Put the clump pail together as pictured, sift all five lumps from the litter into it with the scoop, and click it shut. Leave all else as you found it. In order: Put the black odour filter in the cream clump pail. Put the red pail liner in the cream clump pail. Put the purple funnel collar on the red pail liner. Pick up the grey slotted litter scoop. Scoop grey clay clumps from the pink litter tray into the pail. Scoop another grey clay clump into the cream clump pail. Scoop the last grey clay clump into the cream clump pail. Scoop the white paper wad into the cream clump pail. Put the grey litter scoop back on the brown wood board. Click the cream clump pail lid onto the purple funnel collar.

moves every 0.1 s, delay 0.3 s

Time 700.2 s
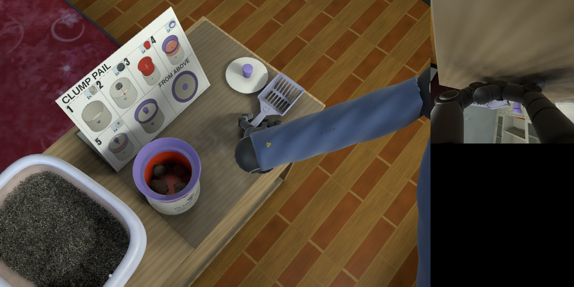C567 R540791390514566574401507513014t500474667i515475619m485545678e606658339

Rt500495498
R500495499t500503498
R500479498t500507500
R500461498t500508501
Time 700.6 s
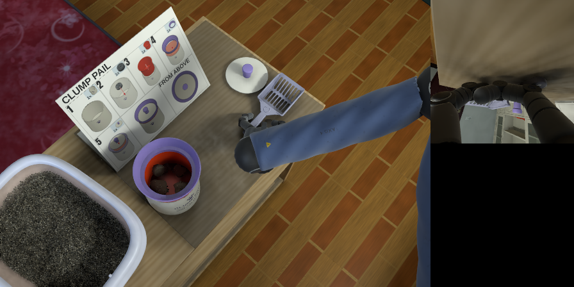C567 R540791391514566573401507513024t500463666i515475619m485544679e606659339

R500450498e516477488
R500453498t500503501
R499469499
R499488499t500501501
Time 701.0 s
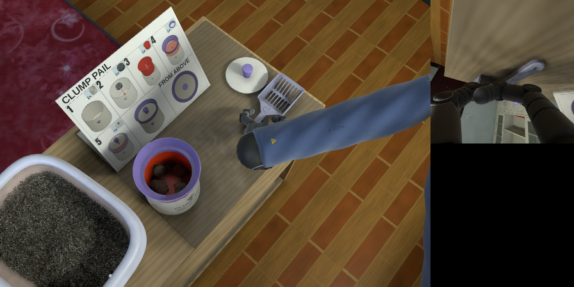C567 R540781390514566574401507513017t500470666i515475619m485544679e610655337

Rt500500501
hold
R499497502t500474509i500516530m500497499
R496493520495494500500t500464509i500566559
